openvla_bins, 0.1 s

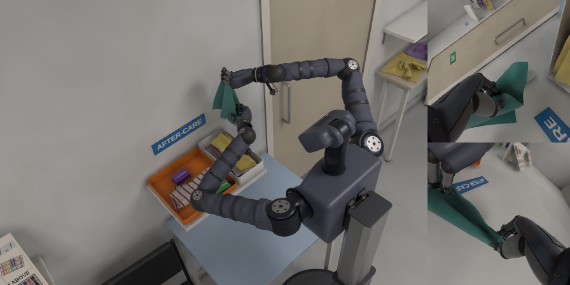R 54 -286 1658, -58 -47 66, -75 63 -22, 0, tips 16 42 123, 21 57 126, 4 54 125, -12 50 121, -27 51 110. L 86 -126 1774, -65 -34 68, -75 45 -50, 1, tips 16 -41 123, 20 -57 125, 4 -57 125, -13 -53 122, -27 -54 109. Base. Camera 1763, -13 -69 -71

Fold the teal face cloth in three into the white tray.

126 127 130 122 129 126 0 128 128 128 128 128 128 128 128 128 128 128 128 128 128 128 130 129 123 123 131 124 1 128 128 128 128 128 128 128 128 128 128 128 128 128 128 128 128 128 128
